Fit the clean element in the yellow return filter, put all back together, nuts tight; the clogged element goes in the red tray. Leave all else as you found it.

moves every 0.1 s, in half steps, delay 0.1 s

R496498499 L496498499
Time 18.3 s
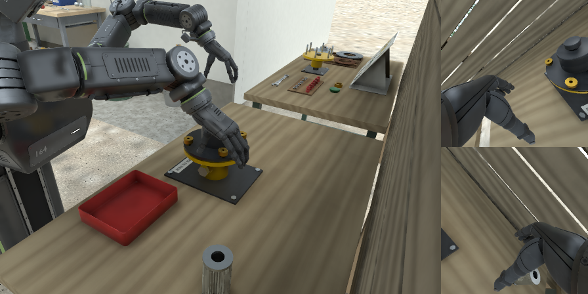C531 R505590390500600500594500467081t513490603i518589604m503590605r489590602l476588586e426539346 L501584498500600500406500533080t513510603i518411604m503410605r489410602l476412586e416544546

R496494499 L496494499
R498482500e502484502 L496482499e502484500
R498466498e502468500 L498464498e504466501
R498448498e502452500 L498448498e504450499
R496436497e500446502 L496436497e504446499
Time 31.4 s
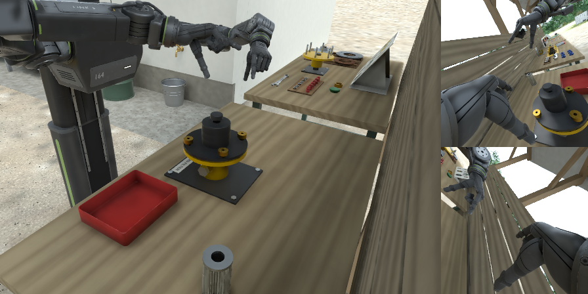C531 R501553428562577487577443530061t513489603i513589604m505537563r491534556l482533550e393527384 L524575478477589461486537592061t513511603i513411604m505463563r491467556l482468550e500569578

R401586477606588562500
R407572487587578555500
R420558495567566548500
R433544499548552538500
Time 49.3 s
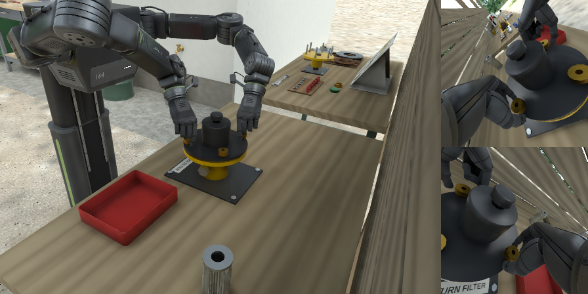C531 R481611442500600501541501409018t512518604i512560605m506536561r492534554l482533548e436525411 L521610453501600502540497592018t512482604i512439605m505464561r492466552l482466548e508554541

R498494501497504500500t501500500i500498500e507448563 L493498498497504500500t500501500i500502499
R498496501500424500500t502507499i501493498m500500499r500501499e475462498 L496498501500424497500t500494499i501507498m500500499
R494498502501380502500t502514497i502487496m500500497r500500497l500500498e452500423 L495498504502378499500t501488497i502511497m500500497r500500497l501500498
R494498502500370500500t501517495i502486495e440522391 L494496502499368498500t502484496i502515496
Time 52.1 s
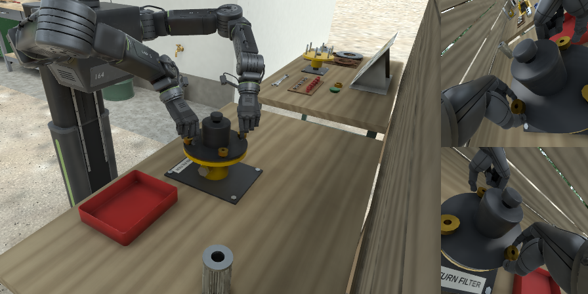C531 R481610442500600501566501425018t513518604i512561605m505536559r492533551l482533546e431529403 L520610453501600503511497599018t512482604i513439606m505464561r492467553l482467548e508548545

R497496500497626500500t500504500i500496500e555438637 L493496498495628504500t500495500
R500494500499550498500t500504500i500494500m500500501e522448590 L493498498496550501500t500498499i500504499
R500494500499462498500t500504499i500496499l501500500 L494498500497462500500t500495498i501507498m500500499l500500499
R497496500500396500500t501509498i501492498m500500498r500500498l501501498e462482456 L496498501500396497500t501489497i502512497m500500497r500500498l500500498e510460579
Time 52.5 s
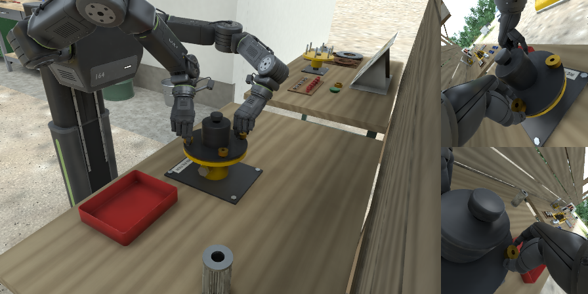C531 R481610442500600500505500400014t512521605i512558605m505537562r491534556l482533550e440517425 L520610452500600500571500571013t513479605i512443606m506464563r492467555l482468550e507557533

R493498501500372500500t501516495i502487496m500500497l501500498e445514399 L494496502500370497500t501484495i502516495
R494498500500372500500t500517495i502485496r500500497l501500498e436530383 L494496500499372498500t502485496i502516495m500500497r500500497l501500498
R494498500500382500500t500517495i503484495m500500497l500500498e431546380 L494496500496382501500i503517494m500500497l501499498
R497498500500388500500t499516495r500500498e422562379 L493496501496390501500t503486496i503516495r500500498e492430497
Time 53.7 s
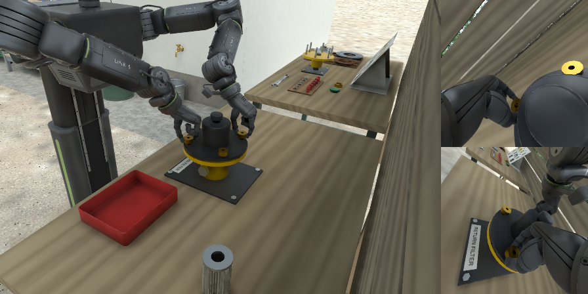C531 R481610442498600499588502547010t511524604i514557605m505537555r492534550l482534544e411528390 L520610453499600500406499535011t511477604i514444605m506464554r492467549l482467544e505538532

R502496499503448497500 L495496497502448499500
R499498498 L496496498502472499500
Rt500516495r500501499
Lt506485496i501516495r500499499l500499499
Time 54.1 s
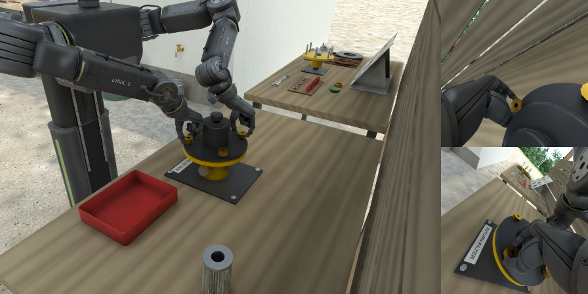C531 R481610442500600500568500573012t514523604i514556605m505538553r492535548l482535543e410537386 L520610453500600500400500502011t511477604i514444605m506463553r492466548l482466543e502534523

hold
hold
R499498498500530500500t500508498i501492498 L496498498500530500500t502492498i501508498e504494517
R497500500500558500500t500499500i500499500e503468510 L496498498500558500500t499500500i501500500r500501501l500501501
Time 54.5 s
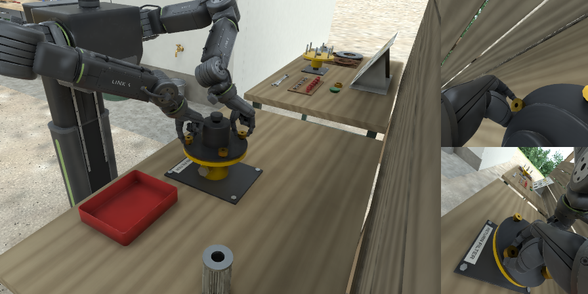C531 R481610442500600500567500574012t514523604i514556605m505538553r492535547l482535543e409537386 L520610453500600500400500500011t513477604i512444605m506463553r492465547l482465542e502534522

R496500501500578500500i500501500e500492503 L496498498500580500500t500501500i501499500
R497500503500598500500t500498500i500501500 L497498500501598502500t499502500i501499500
R500498500500616497500t500498500i500501500 L497498500501616502500t499502500i500499500
R503494500500624494500t500497500i500501500 L497498503500622500500t499503500i500498500
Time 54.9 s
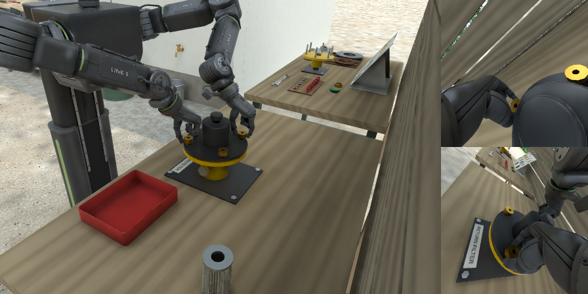C531 R480611442498600500591502542014t514522604i514560605m505538553r492535547l482535543e409535387 L520610452500600500408500540014t513479604i513441605m506463553r492466548l481466543e504533530

R506494500500622494500e558526524 L498498504498622501500e512520566
R503494503499618496500i500499499e579494546 L500498503497616500500t500502500m500500502r500500501l501500501
R500496503499612498500t500498500i499499500m500499503r500500502l500500502e590458568 L501496502497610500500m500500505r500500503l500500502e514554538
R498498501499608498500i499500500m500499506r500499503l500499502e593434586 L502496499496606498500m500502506r500501503l500501502e513594531
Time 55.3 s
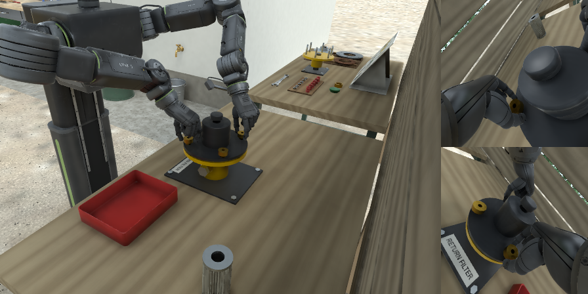C531 R481610442499600501596501472017t514519604i514561605m505538553r492535547l482535543e417540390 L519610453499600502457497590018t512482604i513439606m506463553r492466548l482466544e506535542

R498498501497612500500t499498500m500499506r500497504l501498505e591420606 L501496502496612501500m500501506r500500505l500501505
R500498500497624500500m500500505r500499505l500499503e588414627 L500498503497624503500m500500505l501501504
R499496498498634501500t499505500i499496500m500500504r500500505l501499505e579420641 L500498503497636503500t501495500i500506500r500499504l501500504
R497496500498640501500e566436638 L494498500497642503500
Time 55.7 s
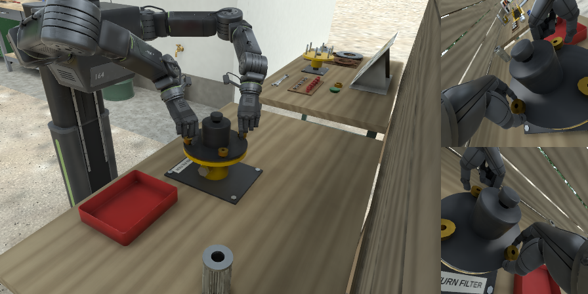C531 R481610442500600501558501419019t513518604i513561605m505536560r492533552l482533547e432528406 L520610453501600502520498598018t512482604i513439606m506464560r492467553l482467548e508550544

R497496500497592500500i500495500r500500502e540442614 L493496498494594502500l500500501
R497496500497504500500e507448563 L492496499496504501500t501500500
R497496500500424500500t502509498i501491498m500500499r500500499l500501499e475460498 L496498501499424498500t500493499i501508498m500500499r500500499l500500499
R494496502501380502500t502515496i502486496m500500497r500500497l500500498e452498423 L497498503502378499500t500486496i502513496m500500497r500500497l500500498
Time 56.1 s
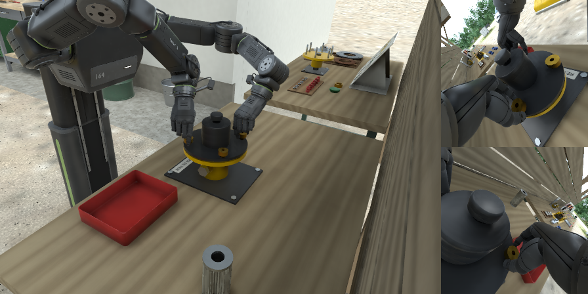C531 R482610442501600500509500400014t512520605i513557606m505536562r492534555l482533550e440517425 L520610452500600500569500573014t513479604i513443606m506463562r492466555l482467550e507557534

R496496501500370500500t501516496e439524389 L496496501500368500500t501484495i502516494l501500498
R496498498500378500500t499515495i502486495m500500497l501500498e434530390 L494496500497376500500t502486496i502517495m500500497l501500498
R496498498500386500500m500500497r500500498l501500498e427542391 L494496500497388500500i502517495m500500497r500500498l501500498
R494498500500386500500r500500498e415564383 L493496501497390500500r500500498l500500498e492450491
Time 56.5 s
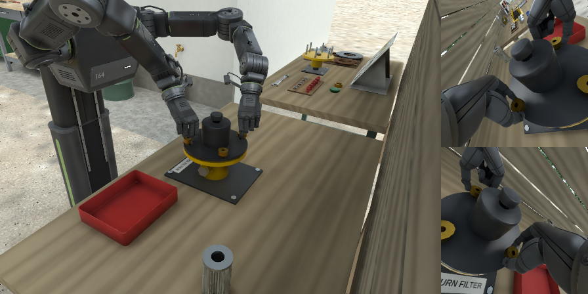C531 R482610442500600500565500424012t515522604i513556605m505536559r492534553l482533548e431518411 L521610453500600502512498599011t512477604i513444605m506463559r492466553l482467548e508546545

R496496498502382499500t498515496m500500497r500500498l500500498e404576385 L493498501497386500500t503485496m500500497r500500498l500500498
R495496497502376499500e404572403 L496496498496376498500
R495498497502368499500m500500498r500500498l500500498e421552433 L496496498497368497500t504487496m500500498r500500498l500500498
R495498497502374499500 L496496498497372497500m500500498e489496417
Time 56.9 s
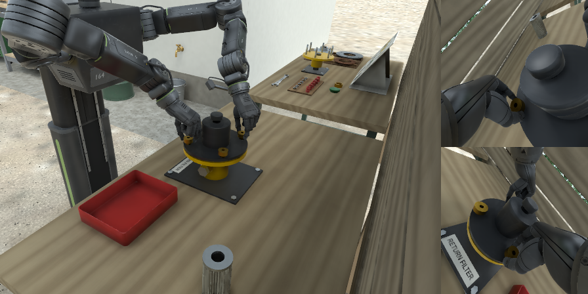C531 R481610442498600500600502491011t515523604i513556605m505536555r492534550l483533546e417528393 L520610453499600502441498581011t511477604i512443605m506463555r492466551l482467546e507539542

R499496496503392495500t497512496m500501498r500501498l500501498e483478499 L496496498499390496500e484490417
R503496495503412495500e492506494 L496496498500410497500t503486496m500499498r499499498l500499499e478478419
R505496496503424495500t499510497i503485496e489560475 L494496500502422499500t503487497i503514496e471468420
R503496497502464496500t500505499i501494499 L496496498502462499500t501494499i501506499m500499500r500500499e478468450
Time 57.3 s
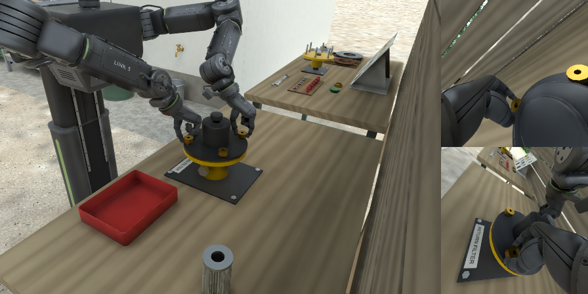C531 R481610442498600499584502554011t513524604i513557605m505537553r492534548l482534544e411528390 L520610453500600500404500526011t512477604i512444605m506463553r492466549l482467544e505538530

R500498497503516497500t499502500i499502500m500499501r500499501l500499501e495510494 L496496498502514499500t500501500i499500500m500501501r501501501l500501501
R499498498500558500500t499501500i499503500e495502497 L497498500500558500500i499499500
R498498501500586500500t499499500i499502500 L497498503501588502500t501502500i500499500
R501498502500610500500i500501500 L498500504501610502500t500502500i500498500e516500576
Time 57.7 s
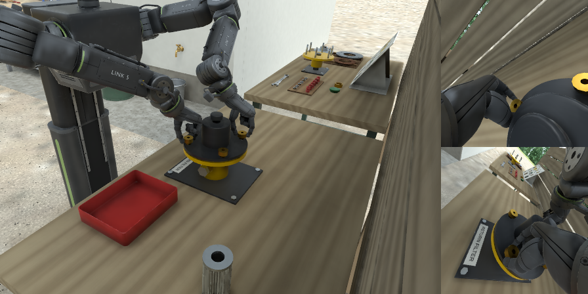C531 R481610442499600500582501557013t514523604i513560605m505537554r492534549l482533544e410532388 L520610452500600500403500523013t511479604i512442606m506463554r492466549l482467544e503533527

R503496500502622496500t500498500 L497498503500620500500t500503500i500497500
R504494502500624494500 L497498503498622501500t500503500e513516568
R503494503500620494500e572508538 L498498504498618501500m500500501r500500501
R501496504497614497500t500497500m500500502r500500501l500500501e586472560 L501496502497612500500m500500504r499500503l500500501e515546542
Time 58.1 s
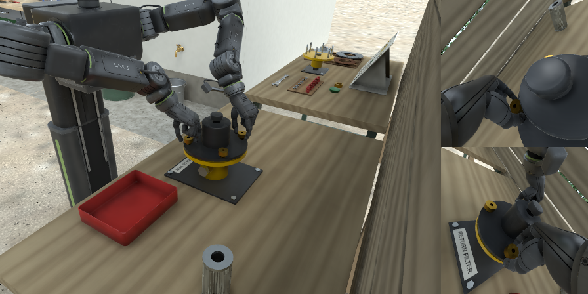C531 R481610442498600501600502495015t513521604i513562605m505536554r492533549l482533544e413539388 L519610452499600502438498578017t512481604i512439606m506463554r493466549l482467545e505533539

R500498503499610498500i500499500e592442582 L504496499496608498500t501501500m500500505l500499503e517586535
R498498501497610500500m500500503r500500503e592424600 L503496500496608501500m499500505l500500503e515618521
R500498500497620500500t500498500m500500504l500500501e589418621 L501498502497620503500m499500505r500500502l500500503
R499496498496632501500t499503500i500497500m500500506r499501505l500500505e582422635 L498498504497632503500t500496500i500507499r500500504l501500503
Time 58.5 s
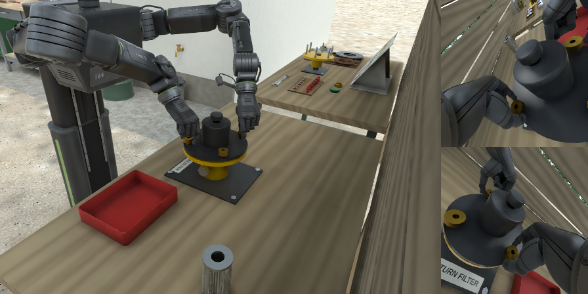C531 R481610442500600502575501434017t513519604i513561605m505536556r492533550l482533545e427532399 L520610452501600502498498600019t512483604i512438606m506464559r492466552l482467547e508545545

R499496498497640503500t499504500i500496500e570434640 L496498501497640503500
R497496500498614501500i500496500e549444624 L493496498494616502500
R497496500499532498500t500501500i500499500r500500501e516448576 L493496498496532501500t500497501i501501500e496506471
R497496500499446498500t501505499i500496499l501500499 L494498500499446498500t501500500i501502500
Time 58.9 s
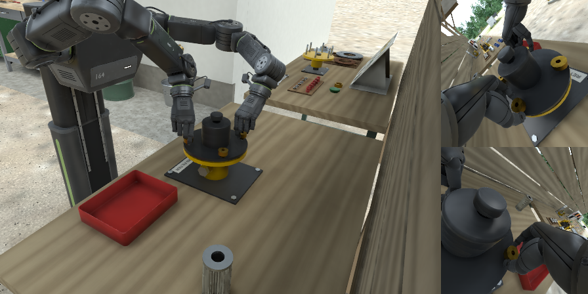C531 R481610442500600500510500401014t512520604i513558605m505536562r491534555l482533550e439520421 L521610453500600501567499574014t512480604i512442605m505464562r492466555l483467550e507557534

R496496501500388500500t502512497i501490497m500500498r500500497l501500498e459486443 L494498502502388499500t501494499i501507499r500500499l500500499e510452579
R494498502500370503500t502515496i502487496m500500497e443520394 L494498502500370500500t501489497i501512497m500500497r500500497l500500498
R494498500500374500500t500515496i502486496l501500498 L494496500497374500500t501487496i502515495
R496498498500384500500t500513496m500500497r500500498l501500498e429540390 L496498498497384500500t501487496i502517494l500500498
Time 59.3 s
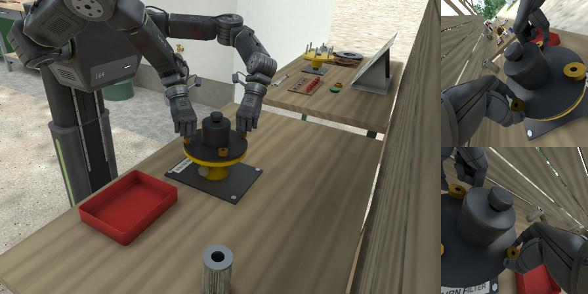C531 R481610442500600500552500415011t514523604i513556605m506536560r491534553l482533548e435516417 L520610453501600502528498596011t513477604i513443606m505464561r492466554l482467549e508551543

R496498501500388500500t499515496i502485495m500500497r500500498e419558385 L493498501497390500500t502486496i502515495m500500497r500500498l500500498e492440497
R497498500502384499500r500500498l500500498e408580381 L494496502497386500500i502514496r500500498
R496498498502378499500m500500497r500500498l500500498e404574398 L496496501497378500500m500500497r500500498l501500498e498500470
R495498497502370499500e412560423 L497496500496370498500m500500497r500500498
